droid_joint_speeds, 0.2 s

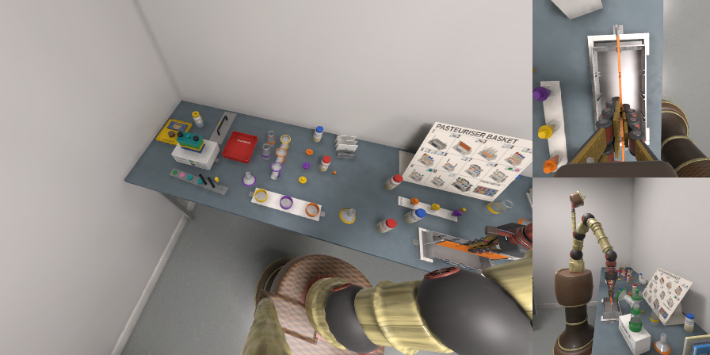R joints 54 25 26 87 -3 40 37, 386 -509 111, 0 -5 -100, -100 -2 0, 2. Torso joints 283. Base. Camera 37 204 896, 45 15 -88, 30 -95 0

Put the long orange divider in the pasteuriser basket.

[0.00, 0.02, 0.02, 0.00, 0.00, -0.03, 0.01, 1.00, 0.000, 0.000, 0.000, 0.00]
